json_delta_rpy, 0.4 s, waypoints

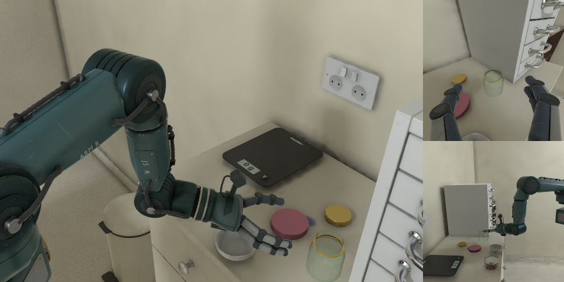R 472 389 121, 97 4 -26, 5 -100 1, 100, tips 0 -58 122, 10 56 123, -10 57 123. Camera 409 -179 681, -9 82 -57, 99 11 0

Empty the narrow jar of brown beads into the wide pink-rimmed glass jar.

{"arm": {"position": {"x": -1.2, "y": 1.1, "z": 0.1}, "thumb": {"thumb_x": 0.0, "thumb_y": 0.8, "thumb_z": 0.1}, "index": {"index_x": 0.0, "index_y": -0.7, "index_z": 0.5}, "middle": {"middle_x": 0.0, "middle_y": -0.1, "middle_z": 0.7}}}
